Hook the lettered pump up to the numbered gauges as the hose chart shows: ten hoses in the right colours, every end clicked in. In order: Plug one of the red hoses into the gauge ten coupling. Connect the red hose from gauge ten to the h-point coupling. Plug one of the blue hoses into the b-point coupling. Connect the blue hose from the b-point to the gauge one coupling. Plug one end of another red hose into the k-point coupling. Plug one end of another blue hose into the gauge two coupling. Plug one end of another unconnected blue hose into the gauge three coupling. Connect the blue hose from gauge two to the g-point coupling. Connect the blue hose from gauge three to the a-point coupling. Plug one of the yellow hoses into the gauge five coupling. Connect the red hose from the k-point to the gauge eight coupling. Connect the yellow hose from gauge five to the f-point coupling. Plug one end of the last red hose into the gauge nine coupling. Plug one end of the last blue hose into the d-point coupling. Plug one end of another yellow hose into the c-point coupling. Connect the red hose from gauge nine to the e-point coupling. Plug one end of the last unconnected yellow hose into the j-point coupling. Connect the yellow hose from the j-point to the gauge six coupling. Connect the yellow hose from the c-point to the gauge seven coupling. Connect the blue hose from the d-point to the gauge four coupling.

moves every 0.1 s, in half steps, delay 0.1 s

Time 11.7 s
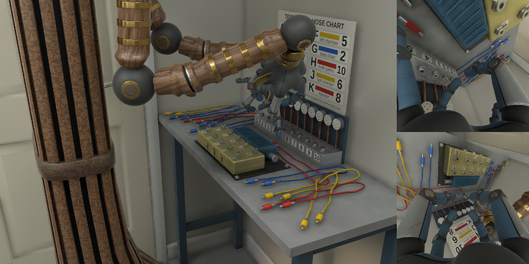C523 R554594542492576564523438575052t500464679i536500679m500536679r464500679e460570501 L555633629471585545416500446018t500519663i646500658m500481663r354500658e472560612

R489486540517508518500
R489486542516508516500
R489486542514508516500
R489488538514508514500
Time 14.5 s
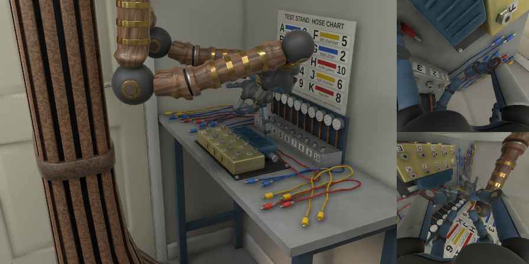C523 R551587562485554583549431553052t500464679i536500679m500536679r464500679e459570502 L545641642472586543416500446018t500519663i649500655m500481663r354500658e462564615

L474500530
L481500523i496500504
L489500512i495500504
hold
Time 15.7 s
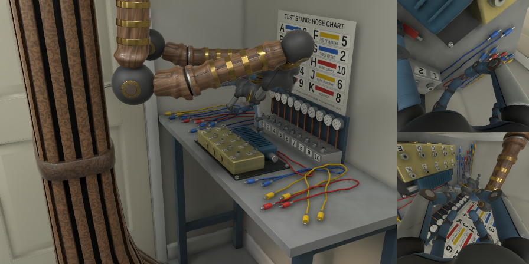C523 R551587562485554583549431553052t500464679i536500679m500536679r464500679e459570502 L540641648472586543416500446018t500519663i645500658m500481663r354500658e457566616

Li494500505
Li496500504
hold
hold
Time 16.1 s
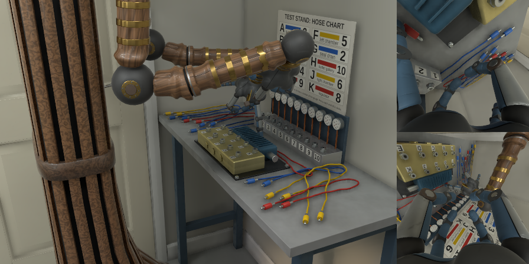C523 R551587562485554583549431553052t500464679i536500679m500536679r464500679e459570502 L541641648472586543416500446018t500519663i644500659m500481663r354500658e457566616

Li496499504
Li494499505
hold
Li496500503
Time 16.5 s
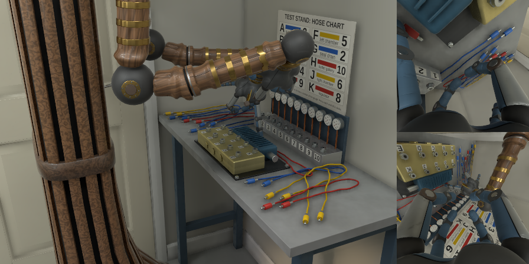C523 R551587562485554583549431553052t500464679i536500679m500536679r464500679e459570502 L541641648472586543416500446018t500519663i644500659m500481663r354500658e457566616

Li498500502
Li499500501
Li499500501
Li497500502
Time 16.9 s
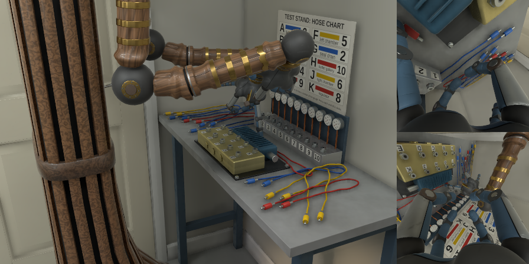C523 R551587562485554583549431553052t500464679i536500679m500536679r464500679e459570503 L540641648472586543416500446018t500519663i645500659m500481663r354500658e457566616

Li496500503
Li495500504
Li501500498
Li503500496
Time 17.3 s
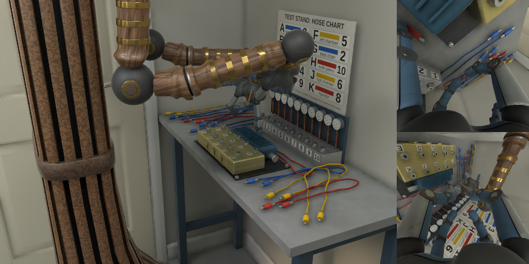C523 R551587562485554583549431553052t500464679i536500679m500536679r464500679e459570503 L541641648472586543416500446018t500519663i641500662m500481663r354500658e457566616

Li504500495
Li505499495
R500500498498498498500 Li505499494
R504504497494496497500 L496502501i505499494
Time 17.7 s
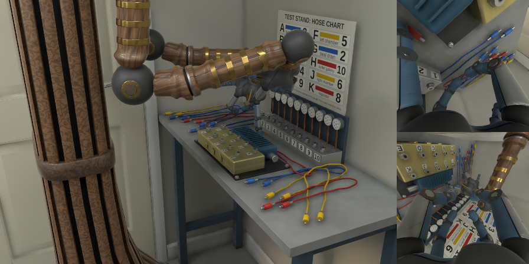C523 R551587562485554583549431553052t500464679i536500679m500536679r464500679e459570502 L541641648472586543416500446018t500519663i641500661m500481663r354500658e456566616

R505508495487494496500 Li505500494
R509512495483492492500 Li505500493
R511514494481492490500 Li505500493
R511514492481490490500 Li506500492
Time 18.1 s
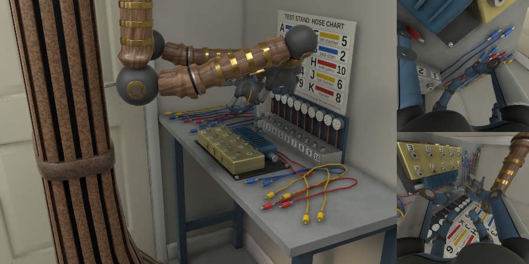C523 R552590561484561577544435561052t500464679i536500679m500536679r464500679e462570502 L540641648472586543416500446018t500519663i643500660m500481663r354500658e457566616

R513514492479490491500 Li506500491
R513516492476490489500 Li507500491
R513518492478490489500 Li503500495
R513518492478492487500 Li504501494
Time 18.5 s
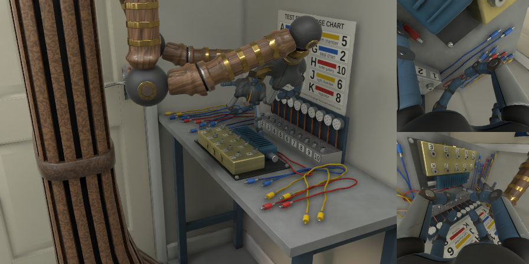C523 R556594559483574565535443574052t500464679i536500679m500536679r464500679e468570501 L540641648472585544416500446018t500519663i646500657m500481663r354500658e457566616

R511518492478492485500 Li505501493
R511516492478490487500 Li506501492
R513516492478490487500 Li507500491
R513518492478490487500 Li507500490
